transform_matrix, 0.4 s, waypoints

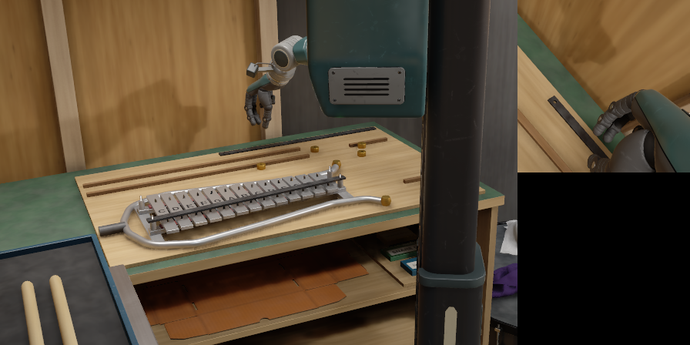R 332 -716 98, 3 -2 -100, 74 -68 4, 22, tips 15 28 125, 24 65 125, 6 65 126, -10 41 66, -21 39 59. Base. Camera -10 1125 692, 18 -91 -37, -98 -17 -5
matrix: 0.676 0.737 0.029 0.332 0.737 -0.675 -0.021 -0.716 0.004 0.035 -0.999 0.098; gripper: 0.022; thumb: 0.015 0.028 0.125; index: 0.024 0.065 0.125; middle: 0.006 0.065 0.126; ring: -0.010 0.041 0.066; little: -0.021 0.039 0.059
base: 0.000 0.000 0.000

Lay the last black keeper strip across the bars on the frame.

matrix: 0.862 0.506 0.019 0.339 0.506 -0.862 -0.033 -0.761 -0.001 0.038 -0.999 0.056; gripper: 0.021; middle: 0.006 0.064 0.126; ring: -0.010 0.040 0.065
